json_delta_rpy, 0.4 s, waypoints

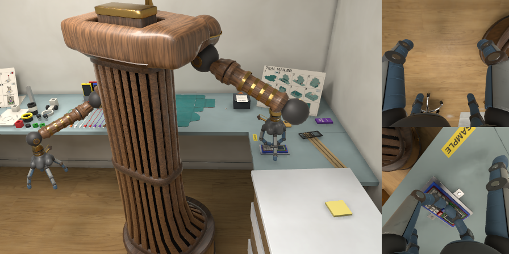R 444 -469 807, 4 3 -100, 48 -88 0, 2, tips 0 -11 163, 136 0 166, 0 11 163, -137 0 165. L -334 621 662, 0 0 -100, 96 -27 0, 195, tips 0 110 179, 110 0 179, 0 -110 179, -110 0 179. Base. Camera -1053 -931 1866, 70 48 -52, 54 -84 -4

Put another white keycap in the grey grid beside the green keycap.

{"right": {"position": {"x": -0.4, "y": 0.3, "z": -2.8}, "rotation": {"roll": -0.1, "pitch": -0.1, "yaw": 0.2}, "grip": 0.00, "thumb": {"thumb_x": 0.0, "thumb_y": 0.9, "thumb_z": -0.5}, "index": {"index_x": 4.5, "index_y": 0.0, "index_z": -3.9}, "middle": {"middle_x": 0.0, "middle_y": -2.5, "middle_z": -2.0}, "ring": {"ring_x": -0.3, "ring_y": 0.0, "ring_z": -0.6}}, "left": {"position": {"x": 0.0, "y": 0.1, "z": 0.0}, "rotation": {"roll": 0.0, "pitch": 0.1, "yaw": 0.0}}}
